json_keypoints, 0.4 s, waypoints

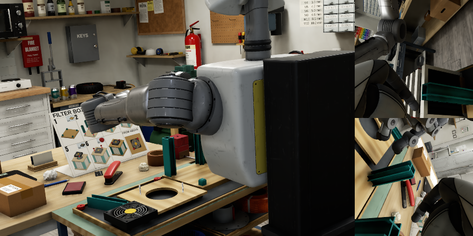R 712 -293 216, 57 1 -82, 5 100 5, 25, tips 14 22 134, 16 80 135, 7 47 80, -11 43 71. L 582 -244 231, 35 -45 -82, 69 72 -10, 7, tips 16 -34 135, 17 -67 136, 7 -47 80, -11 -43 71. Base. Camera -769 779 617, 82 -53 -21, -56 -83 -7
{"right": {"points": [643.8, -294.5, 314.9, 710.9, -315.7, 215.2, 713.1, -270.7, 217.3], "thumb": [13.9, 22.1, 134.5], "index": [16.2, 79.7, 135.0], "middle": [6.7, 47.0, 79.8], "ring": [-10.7, 43.2, 70.9]}, "left": {"points": [539.3, -189.9, 329.5, 591.0, -234.4, 229.9, 572.6, -253.8, 232.6], "thumb": [15.7, -33.8, 134.8], "index": [17.1, -66.7, 135.5], "middle": [7.0, -47.1, 79.8], "ring": [-11.1, -43.3, 71.0]}, "base": [0.0, 0.0, 0.000]}

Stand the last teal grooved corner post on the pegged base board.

{"right": {"points": [643.6, -294.8, 315.0, 710.8, -316.0, 215.2, 712.9, -271.0, 217.3], "thumb": [13.9, 22.2, 134.5], "index": [16.2, 79.3, 135.0], "middle": [6.6, 47.1, 80.0], "ring": [-10.9, 43.5, 70.2]}, "left": {"points": [594.0, -80.7, 315.2, 652.6, -112.0, 214.4, 644.2, -136.4, 220.6], "thumb": [16.1, -33.8, 134.9], "index": [17.0, -66.8, 135.5], "middle": [7.0, -47.1, 79.9], "ring": [-11.1, -44.1, 70.6]}}
